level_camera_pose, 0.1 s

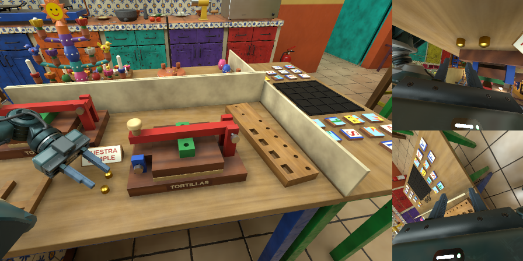R 424 196 205, 26 85 45, -22 51 -83, 52. L -241 365 290, 80 52 -31, 38 -4 92, 38. Base. Head 20 38. Camera 425, 0 61 79, 100 0 0
R606549301526585545478551417052 L440591323580552469538496592038 B500500500 E500500

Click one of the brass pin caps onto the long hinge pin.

L439595322581550469536500593038
